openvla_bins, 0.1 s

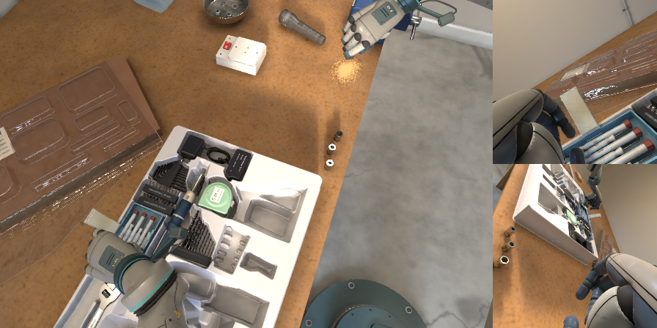R 250 -255 753, -22 28 93, -79 51 -34, 8, tips 18 29 104, 18 67 105, 7 36 87, -8 31 78, -19 32 71. L -248 160 643, -16 18 97, 90 43 7, 1, tips 17 -34 104, 18 -63 105, 6 -36 86, -9 -31 78, -18 -32 70. Camera 738, -2 -44 -90

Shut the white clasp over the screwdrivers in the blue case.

128 128 128 128 128 128 21 128 128 128 128 128 128 128 128 128 128 128 128 128 128 128 135 127 124 120 114 132 2 128 128 128 128 128 128 128 128 128 128 128 128 128 128 128
